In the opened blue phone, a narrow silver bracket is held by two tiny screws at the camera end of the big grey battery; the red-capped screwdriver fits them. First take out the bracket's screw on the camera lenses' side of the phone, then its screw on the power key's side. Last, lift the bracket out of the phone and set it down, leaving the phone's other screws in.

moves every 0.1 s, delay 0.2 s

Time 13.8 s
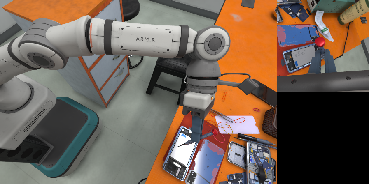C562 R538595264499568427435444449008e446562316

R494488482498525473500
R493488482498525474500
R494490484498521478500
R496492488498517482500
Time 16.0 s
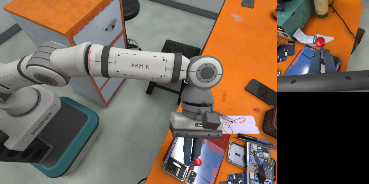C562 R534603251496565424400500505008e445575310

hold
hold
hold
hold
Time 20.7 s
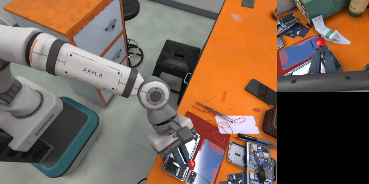C562 R533610250541565436415501447008e421551309

R500500500
R500498500
R500497499
hold
hold
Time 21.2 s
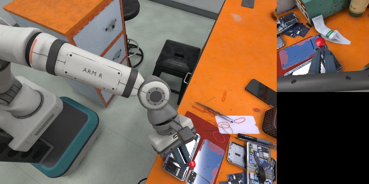C562 R533610250540566436415501447008e421551309

hold
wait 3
R501503500
R501505500500499500500
R501504500500493500500
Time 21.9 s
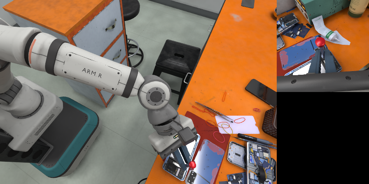C562 R534609250540566436415501447008e421550308

R500503499500486501500
R500503499500482501500
R500503499500481501500
R500503499501482501500
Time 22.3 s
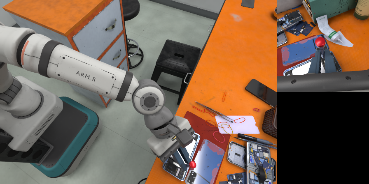C562 R534610250548565442423500436008e419549308

R500503499501483501500
R500503499500484501500
R500503499499485501500
R500503499500486500500
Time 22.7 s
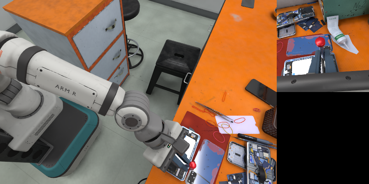C562 R534610250562566456442501419008e413546305

R500503499500486500500
R500503499500486501500
R500503499500486501500
R500503499500486501500
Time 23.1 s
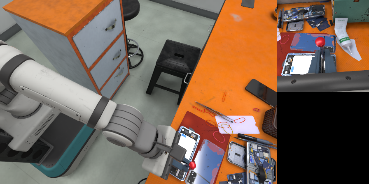C562 R534610250570565470460501409008e411544302

R500503499500487501500
R500503499500492501500
hold
hold
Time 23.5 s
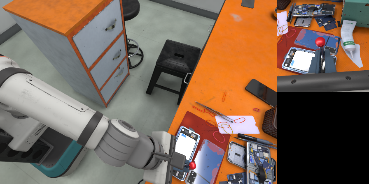C562 R534610250574565483477501403008e410545299

hold
R500500500
R500497500
hold
R500497501
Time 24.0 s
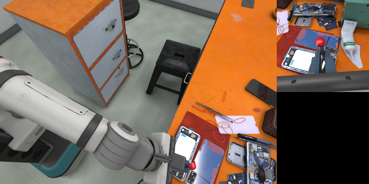C562 R534610249574566484478501402008e410545298

hold
hold
hold
hold
hold
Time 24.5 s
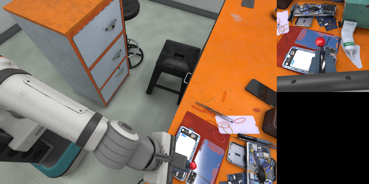C562 R534609250574566484478501402008e410545298

R500501500500499500500
hold
R499501500
hold
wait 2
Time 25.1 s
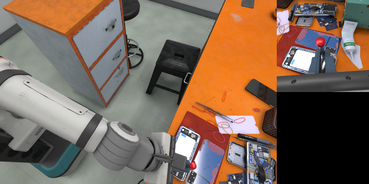C562 R534609250574566485479501402008e410545298

R500502500
R500503500
R500503500
hold
hold
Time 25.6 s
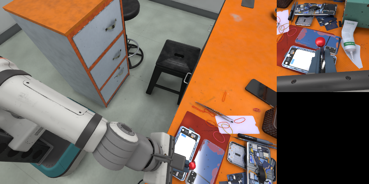C562 R534610250574565484479500402008e410545298

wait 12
R500503500500499501500
R500503500500494501500
R500503500500488501500
R500503500500484501500
R500503500500482501500
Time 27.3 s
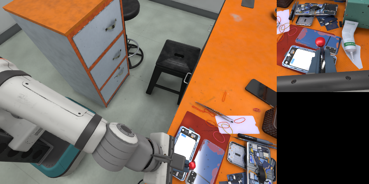C562 R534610250574565487482500402008e410545298

R500503500500481501500
R500503499500481500500
R500503499500481500500
R500503499500483500500
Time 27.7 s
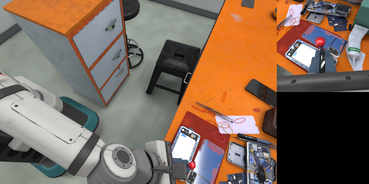C562 R534610250575566505507500400008e411548292

R500503500500489501500
hold
R501503500499499501500
hold
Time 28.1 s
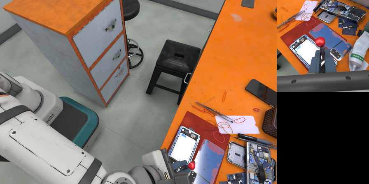C562 R534610250573565522529500404008e414553287

hold
R500503500
hold
R500500500
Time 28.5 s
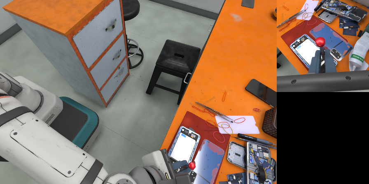C562 R534610250572565523530500405008e414553286

R501497500
hold
hold
hold
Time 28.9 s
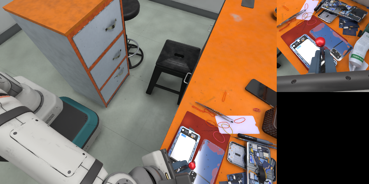C562 R534609250572566522530500404008e414553286

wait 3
R499501500
hold
R500501500
hold
hold
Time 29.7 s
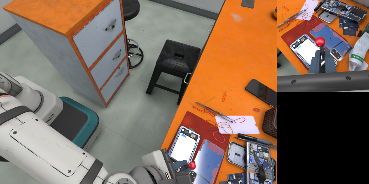C562 R534609250572566522530500404008e414553286

hold
R500502500
R499503500500499500500
R499503500500492500500
R500503500500484500500
R500503499500481501500
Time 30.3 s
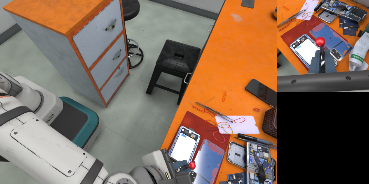C562 R534610250572565523530500405008e414553286

R500502499500481501500
R501502499500481501500
R501502499500482500500
R501502500500483500500
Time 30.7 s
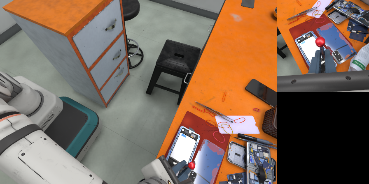C562 R533610250563566541555500416008e421565278

R501502500500485500500
R501502500500490500500
hold
hold
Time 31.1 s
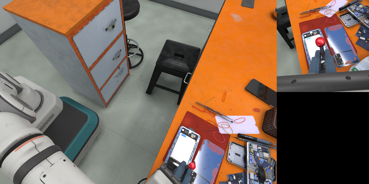C562 R534610250553566554571500430008e427576273

hold
R501499500
R501497500
R500496500
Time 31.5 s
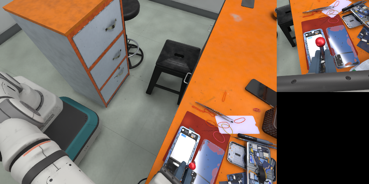C562 R533610250551566555573500432008e428579272

hold
hold
hold
hold
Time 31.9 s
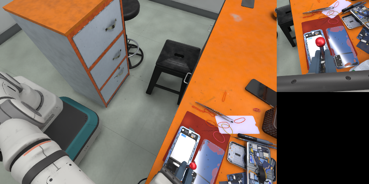C562 R534609250551566555573500432008e428579272

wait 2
R501499501500510500500
R500499501500520500500
R497496502499524500500
R499498500499530500500
R500498500499539500500
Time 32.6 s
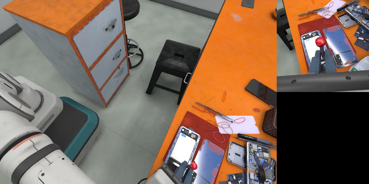C562 R534608250558565549564500423008e424569276

R499497501499542500500
R499498500499538500500
R500499499500533500500
R500499500500530500500
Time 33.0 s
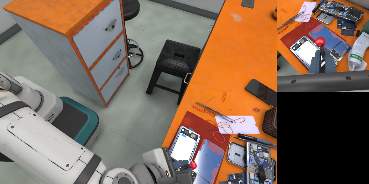C562 R534608250574566514518500402008e412550290

R501499500500526500500
R501499501500522500500
R501499500500521500500
R500500500500521500500
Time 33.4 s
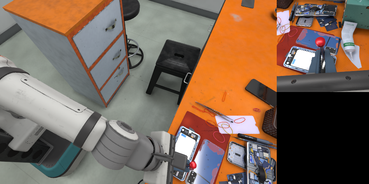C562 R534608250572566479471500404008e410544300

R500500500500521500500
R500500499500524500500
R501500499500528499500
R501500499499530499500
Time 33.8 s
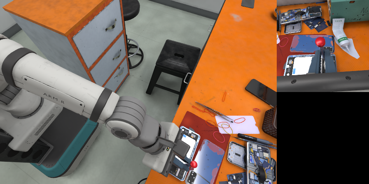C562 R534608250564566461448500415008e411544304

R500500498499534499500
R501501498500541500500
R501502499500542500500
R500503500499536500500
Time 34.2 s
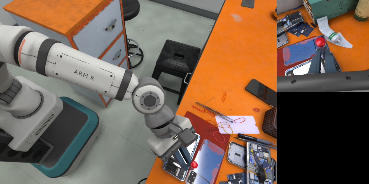C562 R534608250538566435413500450008e425554309

R499502500499529500500
R499502500500524500500
R500502500500514500500
R499501500
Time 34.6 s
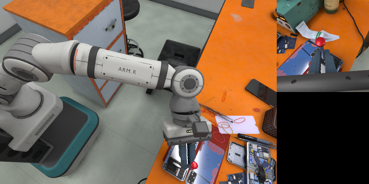C562 R534609250503566425400500497008e442576309

hold
R500500500500500500500
hold
hold
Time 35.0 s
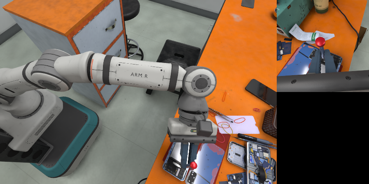C562 R534609250497566425400500505008e444579309

hold
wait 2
R500502500
R500505500500499500500
R499504500500494500500
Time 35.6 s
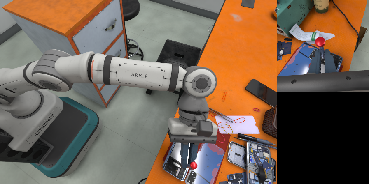C562 R534609250496566425400500505008e444579309

R499503500500488500500
R499503500501485500500
R500502500501484501500
R500502500501482501500
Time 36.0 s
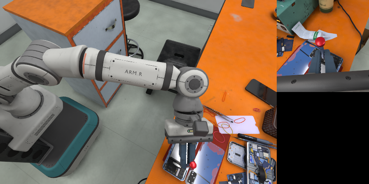C562 R534610250505565424400501494008e440572310

R500502500501481501500
R499502500501480501500
R499502500501480501500
R499502500500480501500
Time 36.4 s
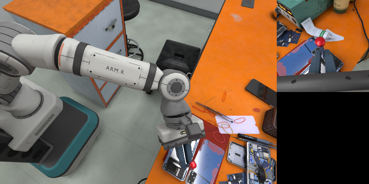C562 R534610250524565428405500469008e430559310

R500502500500481501500
R500502500501480501500
R500502500501480501500
R500502499501480501500
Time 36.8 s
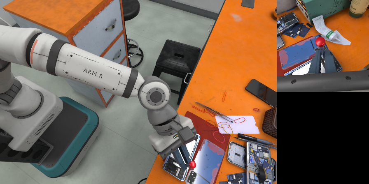C562 R534610250543565438418500443008e421551308

R500502500500481501500
R500502499500482500500
R500502499500483500500
R500502499500484501500
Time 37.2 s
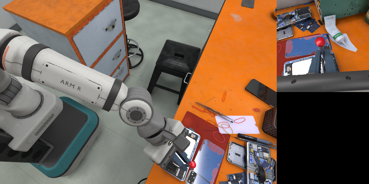C562 R534610250560565454439500421008e413545305

R500502499500484501500
R500502499500485501500
R500501499500485501500
R501501500500485501500
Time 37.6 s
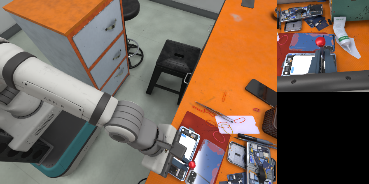C562 R534610250568566467456500410008e411544303

R500501499500485500500
R500501499500484500500
R500501499500483500500
R501502500500482501500
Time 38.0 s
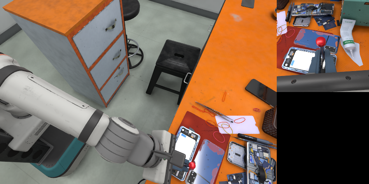C562 R534610250573566482476501403008e410545299

R500502500499481501500
R500501500499480500500
R500501500500480500500
R500502500500480501500
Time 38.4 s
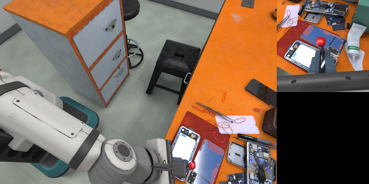C562 R534610250575566502502500400008e410547294

R500502500500480501500
R500502499500480500500
R500502499500480500500
R501502499500480500500
